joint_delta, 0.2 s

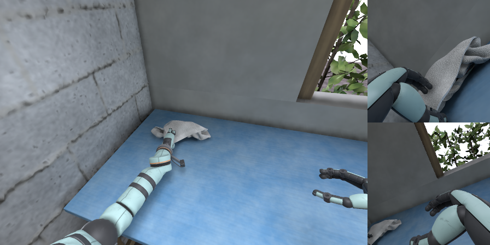R joints 18 59 -14 138 42 -52 128, 464 -158 1042, 35 87 -34, 93 -38 0, 51, tips 12 7 105, 18 71 105, 3 71 105. L joints 37 18 -5 62 -43 -26 78, 711 317 833, 68 17 -71, -69 -18 -71, 49, tips 13 -9 104, 18 -70 105, 4 -70 105. Torso joints 242. Base. Head 20 29. Camera 146 31 1384, 76 30 -58, 34 -94 -4

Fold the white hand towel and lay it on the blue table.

R500500500500500500500501t500500500i500500500m500500500 L518499504468477513517501t500500500i500500500m500500500 B500500500
